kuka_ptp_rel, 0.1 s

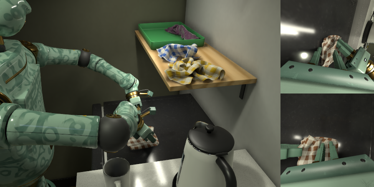R joints 91 15 -112 93 -153 65 62, 553 0 18, 53 19 -83, 34 -94 1, 15. L joints 74 41 -87 89 118 -46 -142, 532 86 32, 14 -71 -69, -13 -71 69, 39. Torso joints 324. Base. Camera 348 -768 679, 18 86 -48, 98 -21 -1

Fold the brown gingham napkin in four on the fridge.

L: PTP_REL {A1 0.04, A2 0.36, A3 -0.19, A4 0.91, A5 -0.66, A6 0.36, A7 0.68}
